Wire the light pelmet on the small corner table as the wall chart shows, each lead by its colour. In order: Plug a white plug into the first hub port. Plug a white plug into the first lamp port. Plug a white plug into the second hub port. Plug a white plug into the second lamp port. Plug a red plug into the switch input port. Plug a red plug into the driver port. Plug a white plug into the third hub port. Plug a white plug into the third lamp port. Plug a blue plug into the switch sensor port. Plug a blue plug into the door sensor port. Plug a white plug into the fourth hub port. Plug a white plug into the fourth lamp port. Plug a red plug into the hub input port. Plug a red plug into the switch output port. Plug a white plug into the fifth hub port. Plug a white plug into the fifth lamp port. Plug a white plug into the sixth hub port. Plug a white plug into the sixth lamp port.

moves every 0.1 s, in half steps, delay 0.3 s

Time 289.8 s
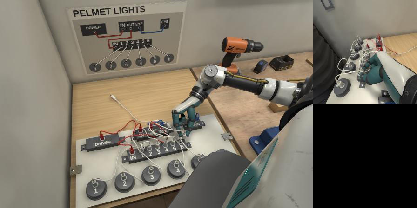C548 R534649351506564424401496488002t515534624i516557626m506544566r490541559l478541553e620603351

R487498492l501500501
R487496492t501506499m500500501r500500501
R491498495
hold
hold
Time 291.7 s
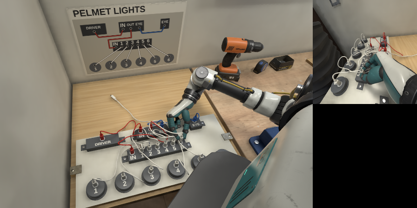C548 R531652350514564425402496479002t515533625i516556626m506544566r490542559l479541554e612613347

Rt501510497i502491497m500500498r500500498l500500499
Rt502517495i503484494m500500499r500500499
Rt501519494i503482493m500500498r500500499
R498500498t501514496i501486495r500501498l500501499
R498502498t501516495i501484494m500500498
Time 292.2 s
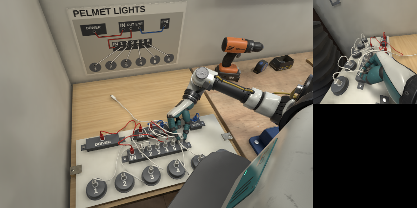C548 R531652349514564425402496479002t515534624i516556625m506545566r490542559l479541553e612613347

Rt501519493i502481492l500501499
R498504498t502522491i504478490
Rt502525490i505475489
Rt502527489i505473487
Rt503530487i506470485
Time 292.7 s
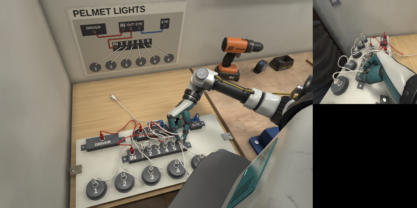C548 R531653349514564425402496479001t516535624i516556626m506545563r490543556l478542551e612613347

hold
hold
R500506500
R500512500
R500514500
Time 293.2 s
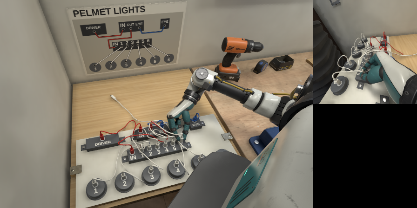C548 R531653349514564425402496479000t516535624i516555626m506545563r490543556l478542551e612613346

R502516498
R504516499
R505516497
hold
hold
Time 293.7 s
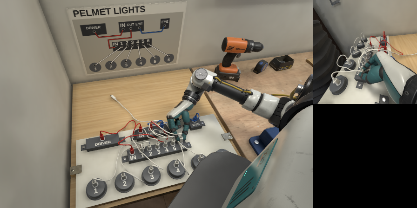C548 R531655350513564424402496479000t517535624i516555626m506545563r490543556l478542551e611614346

hold
R500506498t501527488i505473486m500500501
R500504500t499515495i502486494m500500502r500498504l500499501
R500502500t498500499i500503499m500499506r500496506l501498504
R502500500t498494500i499508500m500499510r500499505l501498505
Rt497493500i499508500r500500503
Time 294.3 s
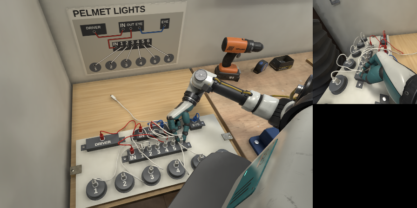C548 R531655350513564424402496479000t518535624i516556626m506544564r490542557l478542552e611614346

Ri499507500r500500502
Rt499498500r500500502l500500502
Ri499503499r500500502
Rt500501500i499502500r500500502l500500502
Rr500500502
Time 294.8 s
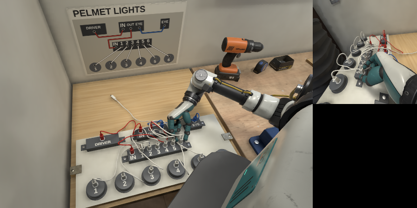C548 R532655350514564425402496479011t515529624i515565625m507544574r490540563l479540557e611614346

R498494500
R495480509500498500500i499501501l501499501
R492460523502496500500
R490436539510492503500i500499500
R487422549517488507500i500498499
R478430553523484509500i500498500
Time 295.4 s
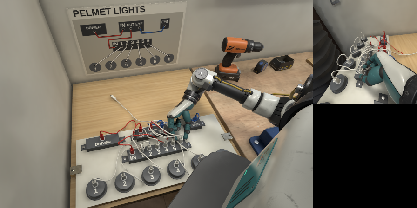C548 R532653351514564425403496478011t515530624i515567626m507544574r490540566l479539559e611613346

R468450552527484512500
R458470552530486517500i500499500
R454482552532488519500
R448490549531490521500
R447498547531490523500
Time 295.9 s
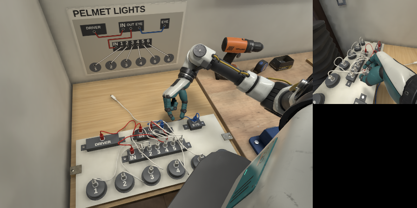C548 R526638366516579441406493465010t515530624i515565626m507543574r490540566l479539560e603608357

R443504542533490523500
R441510540533492523500
R440512540533492523500
R440514538531492523500
R436514537531492523500
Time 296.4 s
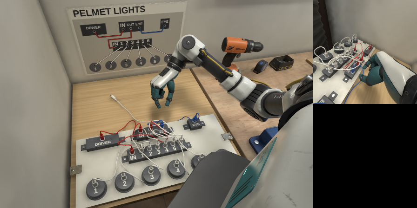C548 R513639378505593463411487456009t515530624i515564625m507543574r490540566l479539560e591612357

R434516535531492523500
R434516535533492521500
R434518533533492521500
R434518533533492521500
R434518533533492521500
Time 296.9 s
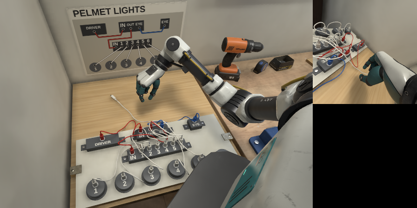C548 R495644390486599491418483445009t515530624i515564625m507543574r490540566l479539560e573617354

R435518531533492521500
R435520529535492521500
R435518527535492521500
R435518527533492521500
R442516524532494519500
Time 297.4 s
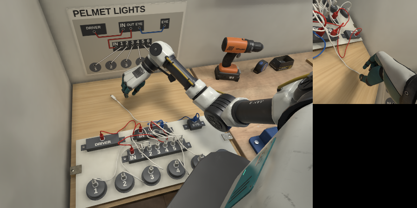C548 R480649398470594514425486435009t515530624i515564625m507543574r490540566l479539560e562618351

R453516519530494517500
R461512514526496514500
R472510510519496511500
R483506506513498506500
R490502501508498503500
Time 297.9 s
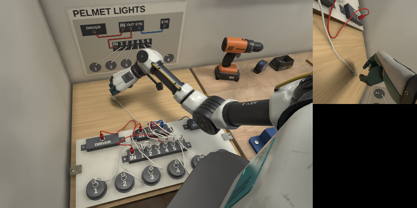C548 R465654406454582535431493428009t515530624i515564625m507543574r490540566l479539560e552618347

R494498497504500503500
R498496498
hold
hold
hold
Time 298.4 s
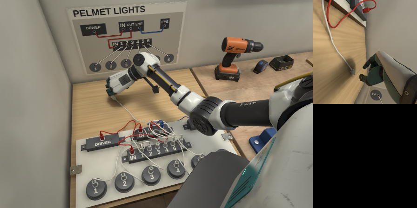C548 R461655408450576541432496426009t515530624i515564625m507543574r490540566l479539560e549618346

hold
R503494496
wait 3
R498514500
R495532503
R493544503
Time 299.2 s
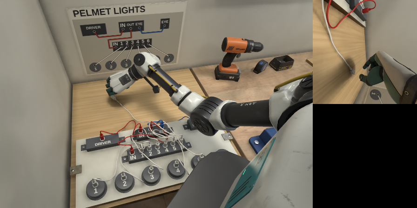C548 R461655408450576541432496426009t515530624i515564625m507543574r490540566l479539560e550618346

R496542501
R498534500
R500522498
hold
hold
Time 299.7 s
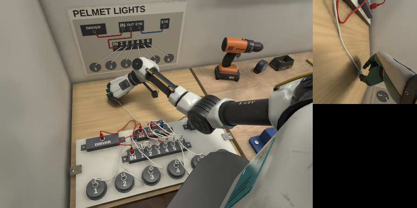C548 R460665409450577541432495426009t515530624i515564625m507543574r490540566l479539560e547616347

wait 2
R500498498t501504500i500495500
R498498500
Rt501504500i500495500
R498498498t502504500i501495500
Rt502504500i501495500
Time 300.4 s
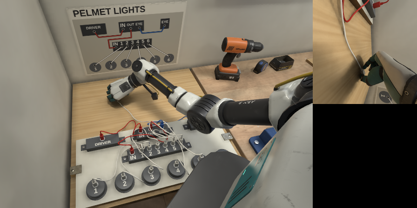C548 R460666409450576541432496426007t513531624i515562626m507543574r490540566l479539560e546616347

Rt501501500i500497500
Rt502504499i501495498r500500499
Rt502509497i502491496m500500497r500500497l500500498
Rt502512496i502489496l501500497
R502488498m500500497r500500497
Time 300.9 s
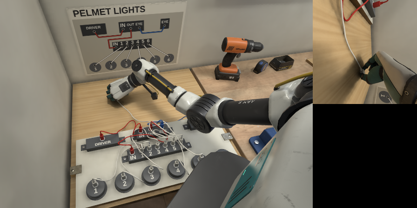C548 R460666409450576541432496426002t514533625i516558626m507543574r490540566l479539560e546616347

R503466496498500498500m500500497r500500497l501500497
R520442491493500493500t502509498i501491497m500500497r500500497
R550430479486500488500t502505499i501494498m500500497r500500497l500500498
R578434465478498483500i501495498m500500497l500501498
R591442457475498480500t501507498i501494498m500500497r500501498
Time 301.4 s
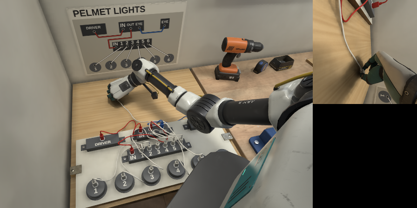C548 R460664409451577541432495426000t514535624i516557625m507544570r490540562l480539556e547616347

R594450455475498478500t501508498i501492498m500501498
R594456451475498476500t501509497i501491497m500501498r499501498l500501499
R595460449475496476500t501510497i501490497m500501498
R595462447473496476500t502511496i502489496l500501499
R595464447474496474500m500500499r500501498l500501499
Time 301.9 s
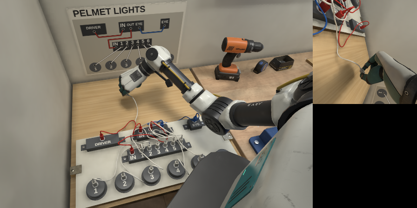C548 R481649400464590525432493427001t514534624i516557626m507544565r491541559l479540553e565620349

R593466443476498472500l500501499
R594468441476498472500r500501499
R592472439474496472500
R590476439474496470500
R591482435474496468500
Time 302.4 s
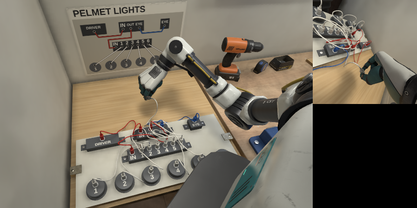C548 R502641388482598507432493427001t514534624i517556625m507545563r490542556l478542552e581617353

R589486430474496468500
R587488430474496468500
R585492430474496468500
R586494428472496468500
R584498428472496468500
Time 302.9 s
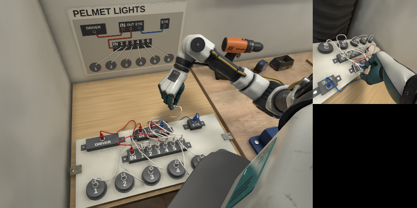C548 R528637370510598485433495426001t514534624i517556625m507545563r490542556l478542551e606605359

R584500428472498468500
R583504430472498468500
R583508430472500468500
R576516437472502470500
R565524447474506472500
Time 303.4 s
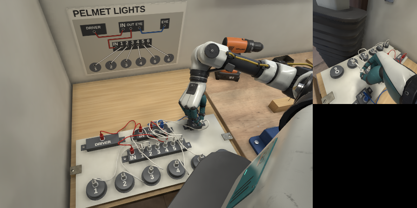C548 R548636353534588467434497425001t514534624i517556625m507545563r490542556l478542551e619592361

R546534462479510479500
R523544481486512488500
R507542493491512493500t501509498i501491497m500500499r500501499
R498528498494508497500t501506499i500494498r500501500
R496514499t501507498i500493497m500500501
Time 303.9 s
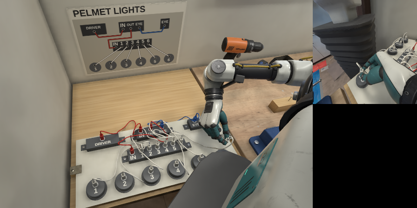C548 R568642338551567447430497428001t514534624i517556625m507545563r490542556l478542551e628586357

Rt501506499i500496499r500499501l501499501
R498500500500500498500i501496499m500499503r500499502l501499502
Rr500499502
Rt501505499i501494498
hold
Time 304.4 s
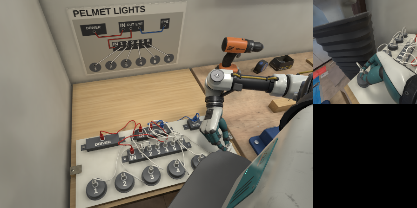C548 R568647338550565442427496432002t514534624i516557626m507545564r490542557l479541552e628593353

hold
R496496499
R494498501
hold
hold
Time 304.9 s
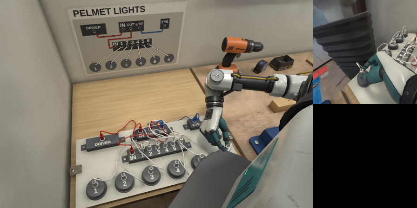C548 R568647338550564442427496432002t514534625i516557626m507544566r490542558l479541553e628593353

hold
R502508498
R506518499500500502500
R504522499
R500518498
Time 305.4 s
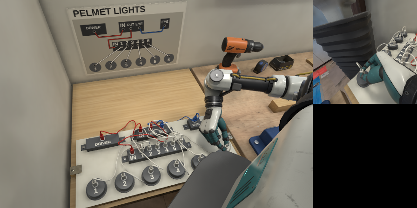C548 R568647338550564442427496432002t514534625i516557626m507544566r490542559l479541553e627594353

R498514500
R498508500
hold
R498500500
hold
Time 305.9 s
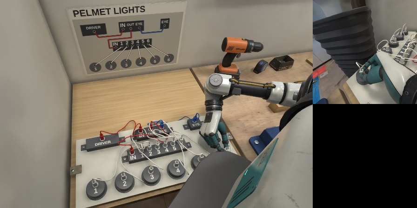C548 R569652338550564442427495432002t515534625i516557626m507544566r490542559l479541553e627598349

R498500498t500506498m500500501r500500501l500500501
Rt500508497i501494498
Rt500514495i502488495
Rt502521492i504480491m500500499r500500499l500500499
R498500500t503527488i505473487m500501498r500501498l500500498
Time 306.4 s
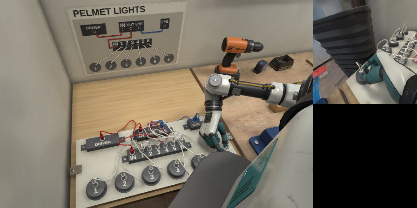C548 R569653338550564442427495432001t515534625i516557625m507544566r490542559l479541554e627599349

R498502500t503529487i505473486l500501498
R498504500t503525489i505475488m500501498r499501498l500501498
R498504498t503528488i505473486m500500498
R498504498
hold
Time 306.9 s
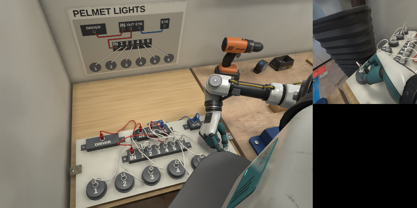C548 R569653338550564442427496432000t514536624i517556625m507545565r490543558l478541552e626599349

hold
hold
R500506500
R500510500
R500512498
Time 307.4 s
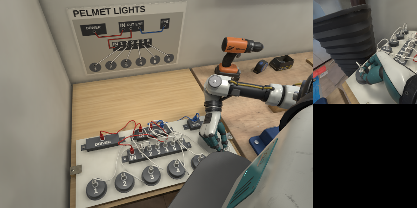C548 R569654338550564442427496432000t515536624i516556625m507545563r489543556l478542551e626600348

R502514498
R504514499
R502512500
hold
hold
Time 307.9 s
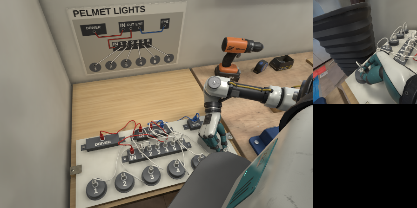C548 R569655338550564442427495432000t515536624i517556625m507545563r489543556l478542551e626602347

hold
R500504498t501514495i502485494
R498500498t500499500i500499500
R498498498t500498500i500502500
Rt500496500i500503500
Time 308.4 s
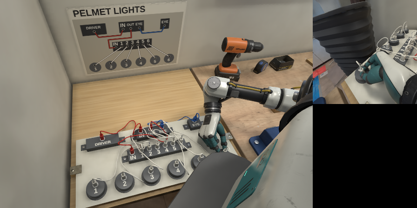C548 R569655338550564442427495432000t516536624i517557625m507545563r489543556l478542551e625602346

R498496498t499495500i499505499m500500502r500500502l500499501
R498496500i499505499m500500504r500498504l500500503
R498496500i499503500m500499504r500499504l500499504
Rm499499507r500498506
Rm499500504l501498504
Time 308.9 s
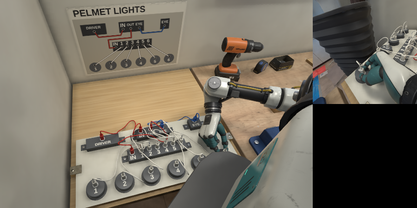C548 R569655338550564442427496432008t516530624i516563625m507545565r490542559l478541553e626602347

R493488505m500501504r501499503
R484472514m500500502r500500502l501499503
R476446523502502500500m500500502
R474420526502502502500m500500502r500500501
R472400528499504506500m500500502
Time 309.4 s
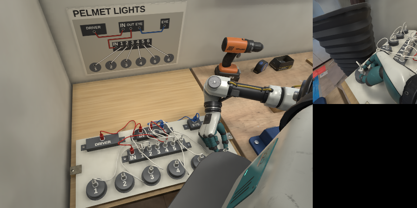C548 R568653339550565442427496432010t515530624i515564625m506544572r490540565l478539558e625601348

R463396529495508507500
R461400533491510509500l500500501
R458402540489512508500
R459402544487512508500
R463400547485512508500
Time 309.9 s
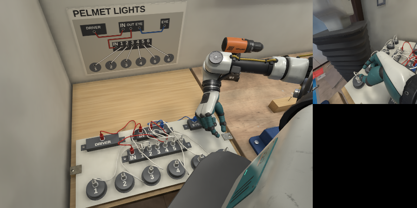C548 R561633346545566440425492435009t515530624i515564625m506544574r490540566l479539559e625584361

R469404542485510508500
R474408537487510508500
R479418529489508506500
R487430522491506505500
R490450513493504503500
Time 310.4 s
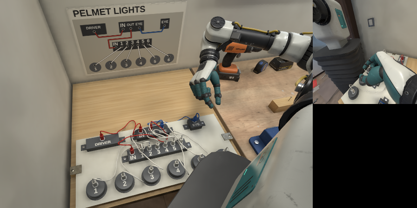C548 R552607357533562429420479444009t515530624i515564625m506544574r490540566l478539560e621572369

R493470507496504501500
R495484503
hold
hold
hold
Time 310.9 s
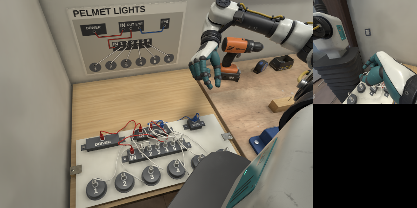C548 R549596361529559425418474448009t515530624i515564625m506544574r490540566l478539560e620568371

hold
hold
R499498496
hold
hold
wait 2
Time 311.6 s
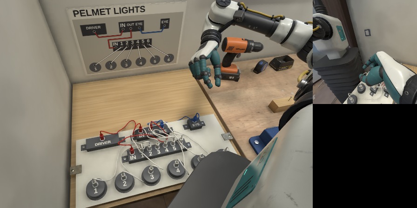C548 R549596361529559425418474448009t515530624i515564625m506544574r490540566l478539560e620568371

hold
hold
hold
hold
hold
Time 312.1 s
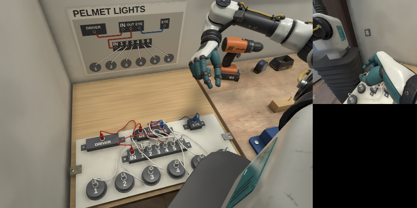C548 R549596361529559425418474448009t515530624i515564625m506544574r490540566l478539560e620568371

hold
hold
hold
hold
hold
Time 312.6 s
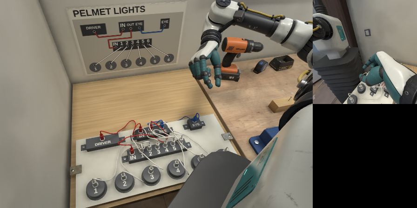C548 R549596361529559425418474448009t515530624i515564625m506544574r490540566l478539560e620568371

done
